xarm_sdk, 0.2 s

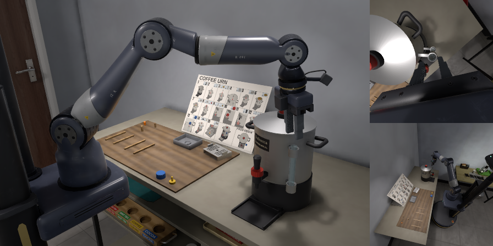R 446 -495 1080, 10 -5 -99, -49 -87 -1, 34. Base. Camera -332 -892 1460, 64 67 -38, 71 -70 -6
arm.set_servo_cartesian([446.1, -495.0, 1080.2, -179.4, -6.5, -29.7])
arm.set_gripper_position(263)
base.move(0.0, 0.0, 0.0)

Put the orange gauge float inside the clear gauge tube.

arm.set_servo_cartesian([445.5, -470.0, 1112.2, -180.0, -6.6, -28.1])
arm.set_gripper_position(287)
base.move(0.0, 0.2, 0.0)
